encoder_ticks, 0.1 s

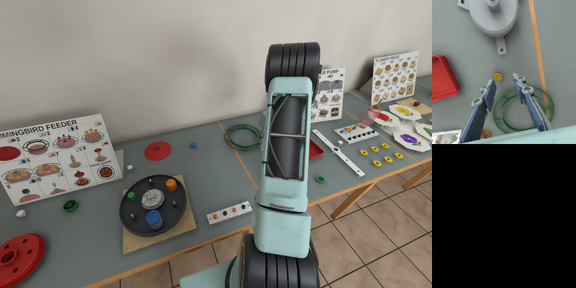R joints 27 49 -10 82 10 51 -41, 517 -312 95, -1 1 -100, -2 100 1, 41. Torso joints 439. Base. Camera -3 110 728, 67 -22 -71, -31 -95 0
2350,2608,1935,2976,2165,2626,1582,41,439,0,0,2048

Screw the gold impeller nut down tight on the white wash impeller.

2366,2648,1939,2943,2167,2614,1570,41,439,0,0,2048
